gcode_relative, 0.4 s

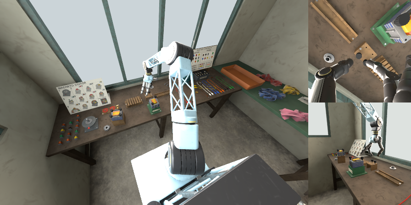R 843 -149 151, -2 0 -100, -66 75 1, 36, tips 0 -30 176, 30 125 157, 0 29 178, -30 123 159. Camera 11 171 925, 59 -27 -76, -42 -91 0

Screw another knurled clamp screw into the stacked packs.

G91 G1 X2.0 Y0.1 Z-26.8 A-0.4 B-0.2 C0.8 S36.0
